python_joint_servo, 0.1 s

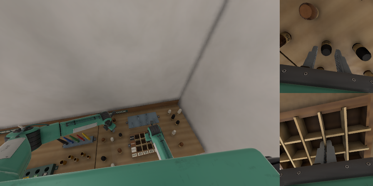R joints -12 -5 -14 102 -7 -91 7, 368 -131 35, 0 0 -100, 9 -100 0, 3. L joints 49 38 -93 89 55 -64 21, 493 203 50, 0 0 -100, -64 -77 0, 42. Torso joints 891. Base. Head -6 47. Camera 133 -7 882, 68 -8 -73, -11 -99 0
right.servo_j([-0.215, -0.080, -0.238, 1.780, -0.126, -1.583, 0.124])
right.gripper.move(0.003)
left.servo_j([0.850, 0.659, -1.615, 1.560, 0.953, -1.111, 0.368])
left.gripper.move(0.042)
torso.move(0.891)
base.move(0.000, 0.000, 0.000)
head.move(-0.111, 0.820)

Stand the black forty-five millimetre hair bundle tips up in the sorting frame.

right.servo_j([-0.216, -0.080, -0.238, 1.779, -0.126, -1.583, 0.124])
right.gripper.move(0.019)
left.servo_j([0.851, 0.656, -1.617, 1.561, 0.948, -1.118, 0.375])
left.gripper.move(0.002)
